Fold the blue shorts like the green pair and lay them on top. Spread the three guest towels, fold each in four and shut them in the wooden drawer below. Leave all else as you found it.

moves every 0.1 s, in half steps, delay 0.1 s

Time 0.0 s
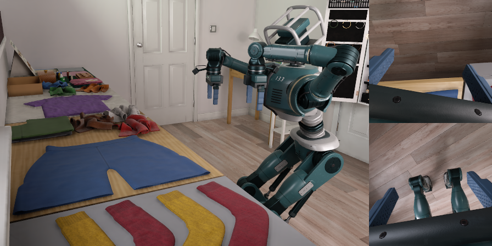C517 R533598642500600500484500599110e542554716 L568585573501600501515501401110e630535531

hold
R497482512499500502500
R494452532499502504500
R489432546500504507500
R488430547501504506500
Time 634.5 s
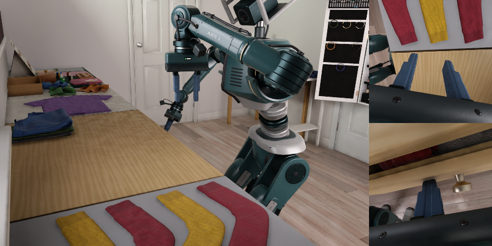C517 R471651674457585469457511590000e543547703 L499556477500600500401500483041e557531438

R486498496501500503500
R483498496
R484498495
R484498495
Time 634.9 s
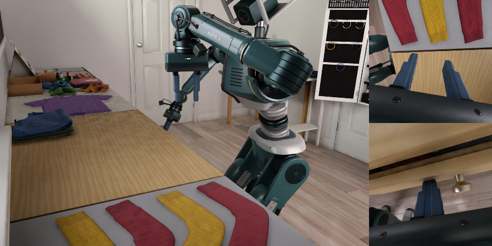C517 R469651673457585469457510590000e542547703 L499556477500600500401500483041e557531438

R484498495
R484498495
R486498496
R486496496
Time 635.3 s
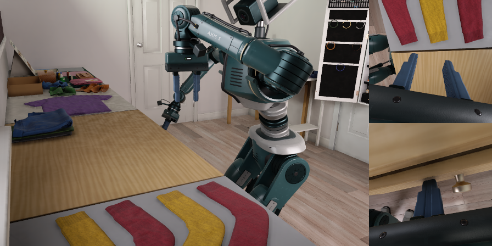C517 R467651672457585469457510590000e540548702 L499556477500600500401500483041e557531438

R486496496499500504500
R488498497
R492500497
R494500498
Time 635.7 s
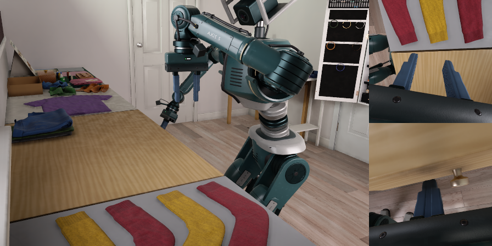C517 R465650672455584469457510590000e538548702 L499556476500600500401500483041e557531438

R494500498
R494500498
R494500498
R495500497
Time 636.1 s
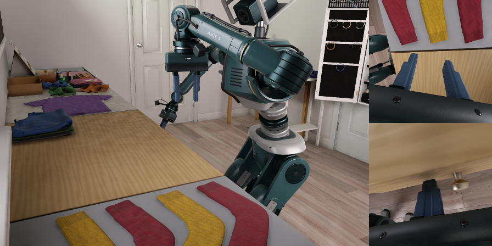C517 R463650671455584469457510590000e537548702 L499556477500600500401500483041e557531438

R493500496
R493500496
R494500498
R492500497
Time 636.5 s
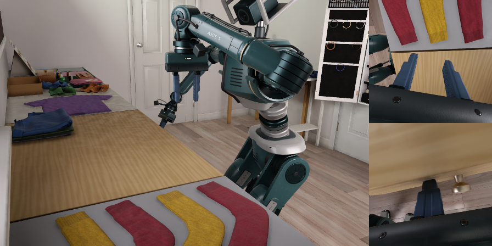C517 R462650670455584469457510590000e536548702 L499556477500600500401500483041e557531438

R491500496
R487500494
R500500500500500500500
hold
hold
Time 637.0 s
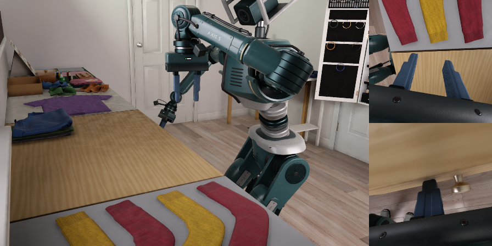C517 R462650671456584469457510590000e536548702 L499556477500600500401500483041e557531438

hold
R498500499
hold
R500500500
R511498505
R522498510
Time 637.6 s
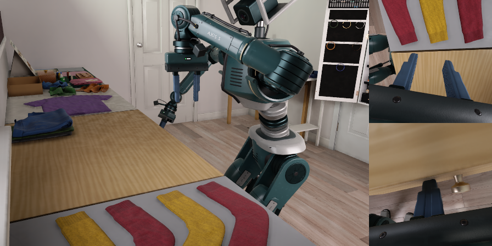C517 R462650671456584469457510590000e536548702 L499556477500600500401500483041e557531438

R529496514
R529494514
R527492513
R526490512498500499510 L500500500500500500503
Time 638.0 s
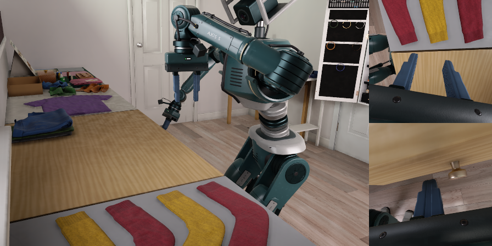C517 R469649674455584469457510590000e542547703 L499556477500600500401500483041e557531438

R528488511498500499508
R528486511501500498520 L500500500500500500513
R529482514502500497500e528482502 Le500500500
R532478514502500494528e533480500 L500500500500500500522
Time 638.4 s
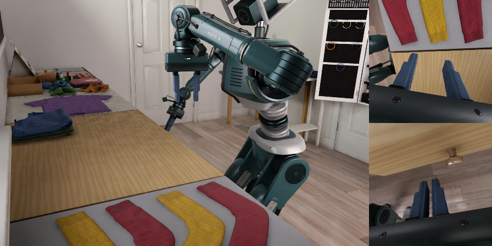C517 R475646676456585469457510590011e549545703 L499556477500600500401500483044e557531438

R532472514503500492500
R530468513503500495524 L500500500500500500515
R530466513503498495500
R528464511502498494520 L500500500500500500510
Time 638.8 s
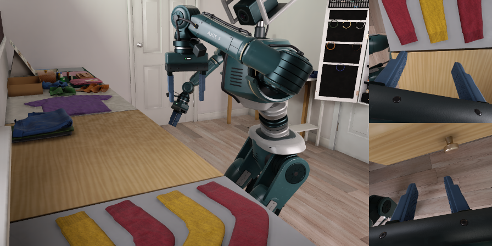C517 R482640680460587471457510590047e557541703 L499556477500600500401500483073e557531438

R527464510502500494500
R525464509503500495517 L500500500500500500507
R524462507503498495500
R524462507503498492515 L500500500500500500507
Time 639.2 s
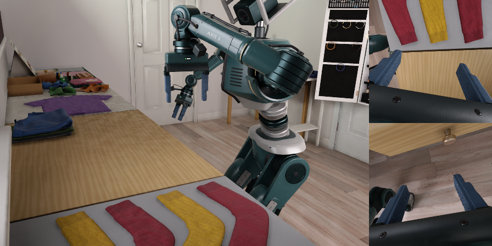C517 R488632682464589473457510590074e566536702 L499556477500600500401500483088e557531438

R523460508503500492500
R522458507502500494515 L500500500500500500507
R520458506502500494500
R520456506503500495515 L500500500500500500508
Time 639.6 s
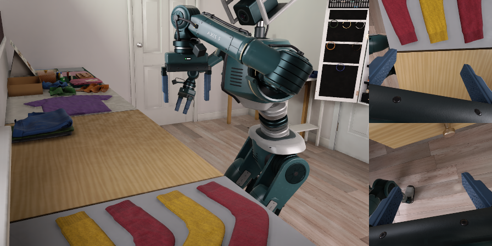C517 R493623683469591474457511590098e573532700 L499556477500600500401500483102e557531438

R518454505503498495500
R517458504502498494500
R509476501
R502492501
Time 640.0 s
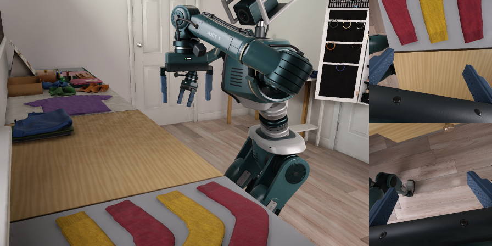C517 R497613684473593476457511590110e578528697 L499556477500600500401500483110e557531438

hold
hold
hold
hold
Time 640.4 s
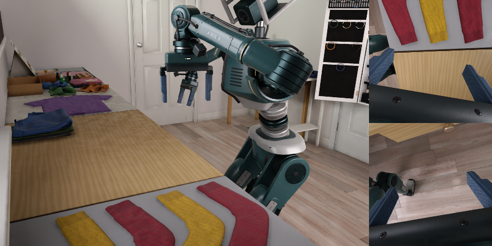C517 R497613684473593476457511590110e579527697 L499556477500600500401500483110e557531438

hold
hold
hold
hold
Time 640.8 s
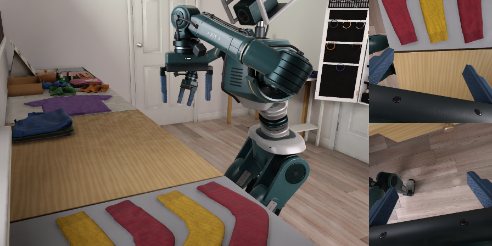C517 R497613684473593476457511590110e579527697 L499556477500600500401500483110e557531438

hold
hold
hold
hold
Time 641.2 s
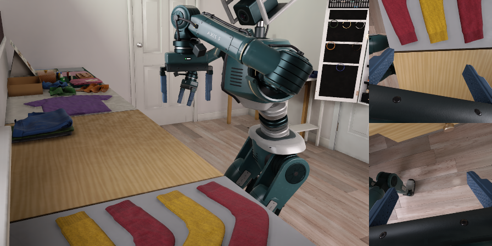C517 R497613684473593476457511590110e579527697 L499556477500600500401500483110e557531438

done
